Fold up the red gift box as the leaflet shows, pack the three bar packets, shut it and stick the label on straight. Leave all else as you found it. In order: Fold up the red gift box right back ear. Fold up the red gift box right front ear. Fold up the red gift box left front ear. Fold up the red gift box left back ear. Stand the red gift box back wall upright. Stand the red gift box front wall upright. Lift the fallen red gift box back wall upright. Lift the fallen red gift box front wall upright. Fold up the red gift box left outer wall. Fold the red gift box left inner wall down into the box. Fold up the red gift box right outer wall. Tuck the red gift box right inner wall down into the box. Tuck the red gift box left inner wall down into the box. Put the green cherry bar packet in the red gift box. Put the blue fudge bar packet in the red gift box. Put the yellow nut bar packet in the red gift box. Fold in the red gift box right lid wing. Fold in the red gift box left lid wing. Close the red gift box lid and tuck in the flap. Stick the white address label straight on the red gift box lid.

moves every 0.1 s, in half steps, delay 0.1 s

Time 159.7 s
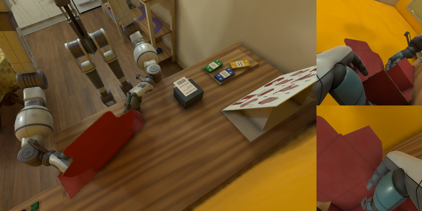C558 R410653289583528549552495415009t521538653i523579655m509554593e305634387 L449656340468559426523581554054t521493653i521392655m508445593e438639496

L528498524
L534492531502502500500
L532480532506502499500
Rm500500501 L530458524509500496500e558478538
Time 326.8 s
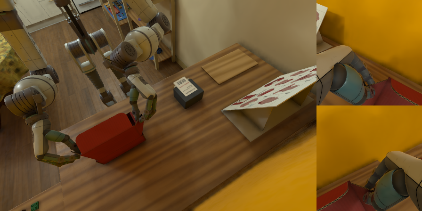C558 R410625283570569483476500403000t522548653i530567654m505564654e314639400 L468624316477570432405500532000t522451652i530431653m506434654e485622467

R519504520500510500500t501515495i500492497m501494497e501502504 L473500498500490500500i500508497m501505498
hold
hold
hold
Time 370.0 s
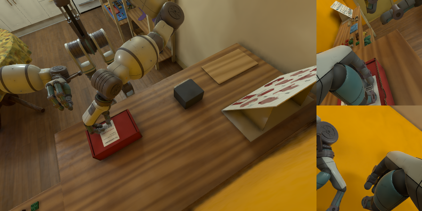C558 R387620333544538419513408464017t522539653i530576654m506577654e254587355 L419648320500600500577500563018t521461653i530423655m506423654e502594428

L500518500
L502506500
L502490500
L500476500
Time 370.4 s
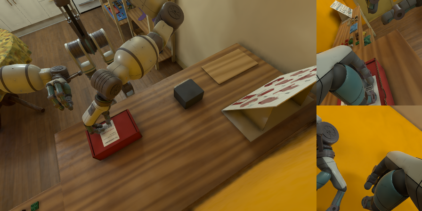C558 R386621334544538419513408463017t522539653i530576654m506577654e254587355 L419648320500600501577499563018t521461653i530423655m506423654e502594428

L500462500
L500458502
L500464502
L500478500
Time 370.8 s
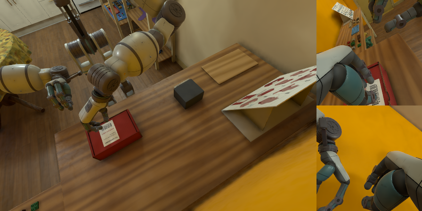C558 R386620334544538419513408464017t522539653i530576654m506577654e254587355 L419641320500600500577500563018t521461653i530423655m506423654e504592428

hold
hold
hold
hold
R494492499t500496500i500504500m500504501 L526480515493492506500t500503500i500497500m500497500
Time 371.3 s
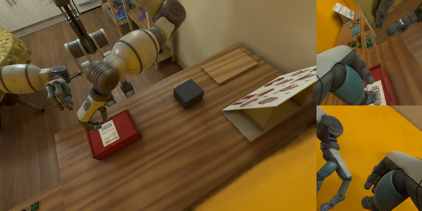C558 R387620333544538419513408463017t522539653i530576654m506577654e254587355 L419639320500600500577500563018t521461653i530423655m506423654e504591427

R486486501t500493500i500508500m500507501 L554462529489484513500t500507500i500493500m500493500
R482480504t500490500i500510500m500510500 L574452539483480516500t500510500i500491500m500490500
R483480506t500489500i500511500m500511500 L572452539483480516500t500511500i500490500m500489500
R484480502t500489500i500511500m500511500 L570454538483480514500t500511500i500489500m500489500
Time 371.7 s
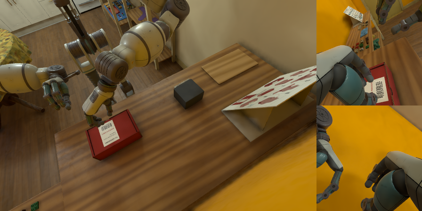C558 R384618333544538419513408463031t522532653i530584654m506584655e252584355 L427632324494600493571509569031t521467653i530416655m506416654e511590439

R482482500t500489500i500511500m500511500 L569452536485480514500t500511500i500489500m500489500
R482484500t500489500i500511500m500511500 L569456536485480516500t500511500i500489500m500489500e539476600
R482480502t500488500i500511500m500511500 L569454536483480516500t500512500i500489500m500489500
R482480502t500488500i500511500m500511500 L570454538483480514500t500512500i500489500m500489500
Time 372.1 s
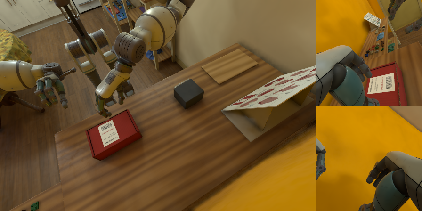C558 R381614334544538419513408463058t521519653i530598654m506598655e249580355 L440622331486597480560524577058t521481653i530403655m506402654e519587459

R484482502t500489500i500511500m500511500 L565456535485482514500t501512500i500489500m500489500
R490488502t500489500i500511500m500510500 L544472521490488508500t501511500i500489500m500490501
Rt500489500i500511500m500510500 L518490508t500511500i500489500m500490500
R500502498t500489500i500510500m500511500 Lt500511500i500490500m500489500
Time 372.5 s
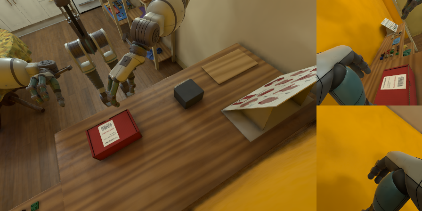C558 R378610334544538419513408463087t521505654i530612655m506612655e246576355 L453613337481593468548537580087t521496654i530388655m506388655e523582476

Rt500489500i499506501m500511500 Lt500511500i500491500m500489500
Rt500490498i499506500m500511499 Lt500510499i500491499m500489500
Rt500493499i500508499m500508500 Lt500507498i500493498m500492499
Rt500495499 Li500496499m500496500
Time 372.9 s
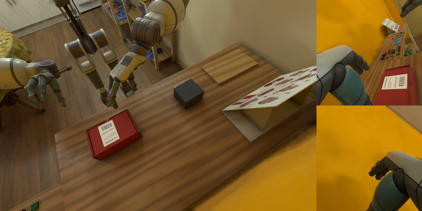C558 R378610334544538419513408463113t521491653i530624655m506626655e246576355 L453614337481593468547537580116t521510653i530374655m506374655e523582477

R499500504 Lm500498500
L500502500
hold
R500498500
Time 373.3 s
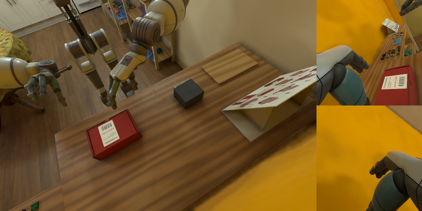C558 R378610335544538419513408463119t521486652i530629654m506631655e246576355 L453614337481593468547537580119t521514652i530372654m506370655e523582477

hold
hold
hold
hold
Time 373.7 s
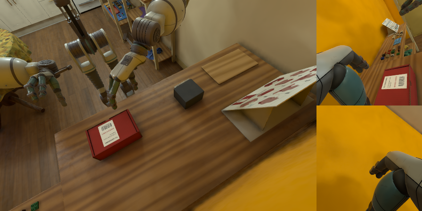C558 R378610335544538419513408463119t521486652i530629654m506631655e246576355 L453614337481593468547537580119t521514652i530371654m506370655e523582477

hold
hold
hold
hold
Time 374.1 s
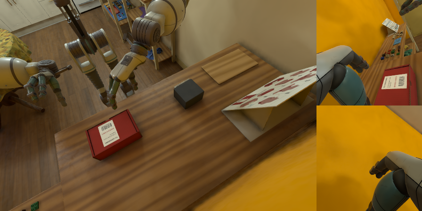C558 R378610335544538419513408463119t521486652i530629654m506631655e246576355 L453614337481593468547537580119t521514652i530371654m506370655e523582477

hold
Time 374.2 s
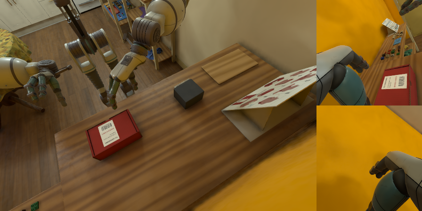C558 R378610335544538419513408463119t521486652i530629654m506631655e246576355 L453614337481593468547537580119t521514652i530371654m506370655e523582477

hold
hold
hold
hold
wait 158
done
